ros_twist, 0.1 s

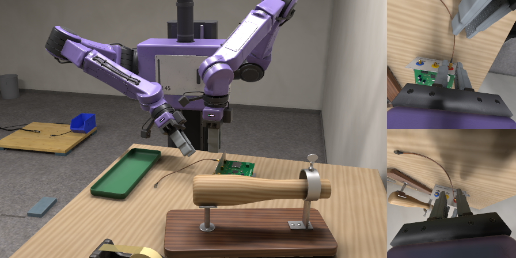R 467 83 57, 44 63 -64, -88 17 -44, 24. L 486 163 85, 0 -1 -100, -99 10 0, 20. Camera 1478 275 511, -92 -16 -35, -17 99 -1

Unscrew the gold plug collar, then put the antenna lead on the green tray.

right_twist: {linear: {x: 0.032, y: 0.044, z: -0.059}, angular: {x: 0.00, y: 0.00, z: 0.00}}
right_gripper: {position: 0.018}
left_twist: {linear: {x: -0.003, y: 0.008, z: -0.069}, angular: {x: 0.00, y: 0.00, z: 0.00}}
left_gripper: {position: 0.016}
